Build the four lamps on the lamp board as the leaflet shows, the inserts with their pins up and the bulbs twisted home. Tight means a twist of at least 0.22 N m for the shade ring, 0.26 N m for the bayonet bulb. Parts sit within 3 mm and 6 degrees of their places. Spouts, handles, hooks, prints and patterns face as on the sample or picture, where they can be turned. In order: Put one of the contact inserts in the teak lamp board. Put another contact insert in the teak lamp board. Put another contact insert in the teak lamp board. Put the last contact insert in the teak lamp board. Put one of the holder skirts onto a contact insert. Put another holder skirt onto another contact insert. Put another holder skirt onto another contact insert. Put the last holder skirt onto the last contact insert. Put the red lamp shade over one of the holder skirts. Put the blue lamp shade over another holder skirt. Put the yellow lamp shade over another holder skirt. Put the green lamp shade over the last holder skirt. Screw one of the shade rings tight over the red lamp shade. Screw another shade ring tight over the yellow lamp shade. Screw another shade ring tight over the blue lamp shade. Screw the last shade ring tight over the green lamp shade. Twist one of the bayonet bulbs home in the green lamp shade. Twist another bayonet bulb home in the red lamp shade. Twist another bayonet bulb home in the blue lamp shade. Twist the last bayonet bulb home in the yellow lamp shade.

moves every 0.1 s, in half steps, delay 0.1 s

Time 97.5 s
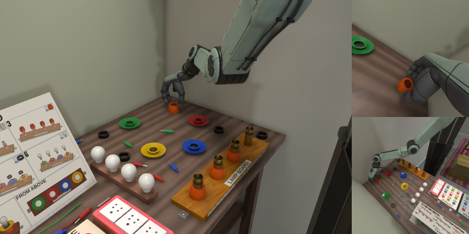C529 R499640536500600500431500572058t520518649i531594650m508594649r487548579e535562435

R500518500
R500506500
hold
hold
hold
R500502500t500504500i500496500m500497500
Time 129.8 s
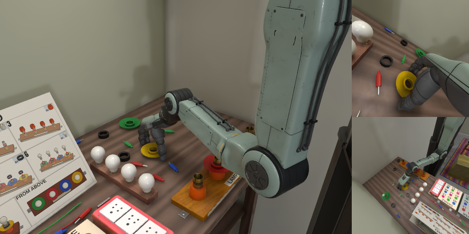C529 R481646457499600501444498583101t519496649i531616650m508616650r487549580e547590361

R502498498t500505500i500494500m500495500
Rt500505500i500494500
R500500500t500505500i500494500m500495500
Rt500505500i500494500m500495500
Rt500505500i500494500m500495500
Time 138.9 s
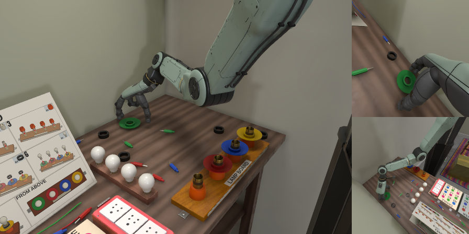C529 R456641504499600500404500529101t520496649i530617650m508616650r487549580e520568423

R494502503
hold
hold
hold
R500504502
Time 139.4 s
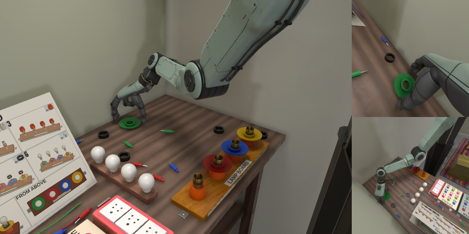C529 R454641505499600500404499528101t520496649i530617650m508616650r487549580e519568423

R500508502
R500508500
R500510498
R498510500
R498510500
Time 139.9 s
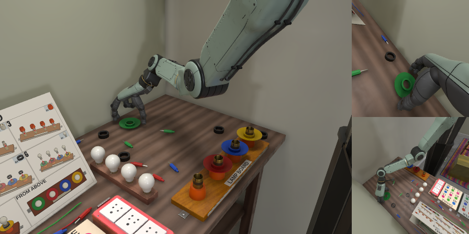C529 R454644505498600500404499528101t520496649i530617650m508616650r487549580e519567424

R500510500
R500512500
R500510500
R502510498
R500508500
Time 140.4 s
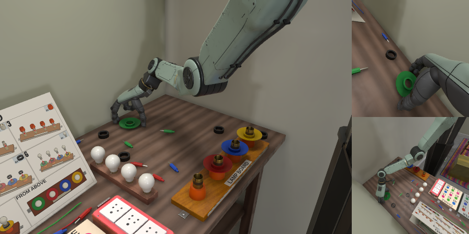C529 R454646505498600500404498528101t520496649i530617650m508616650r487549580e519566425

hold
R500500500
Rt499500500
hold
hold
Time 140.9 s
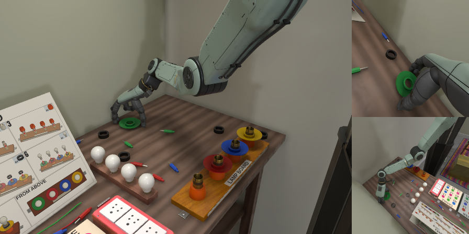C529 R454646505498600500404498528102t520496649i530617650m508616650r487549580e518566425

hold
hold
R500500498t500504500i500495500m500497500
Rt500506500i500494500m500495500
Ri500494500
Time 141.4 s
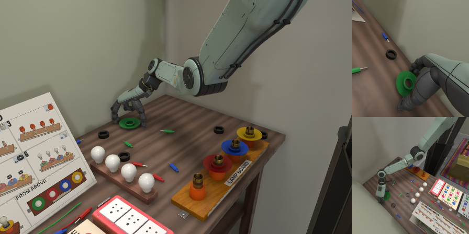C529 R454646505498600500404498528098t519498649i530614650m508616650r487549580e519567425

R500500500t500506500i500494500m500495500
Rt500506500i500494500m500495500
Rt500506500i500494500m500495500
Rt500506500i500494500m500495500
Rt500501500i500499500m500495500
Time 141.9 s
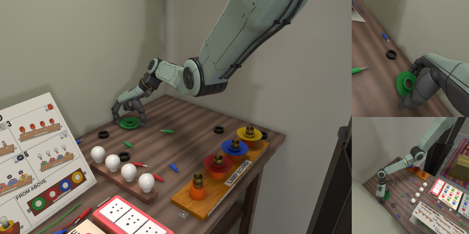C529 R454646505499600500404499528083t519504648i530605650m508608650r487549580e519567425

R500500500m500495500
Rt500503501i500498501m501500500
Rt500508501i500496501m500499500r500500499
Rt501512500i500494500m500497499r500500496
Rt501513500i500493500m500495499
Rr500500496
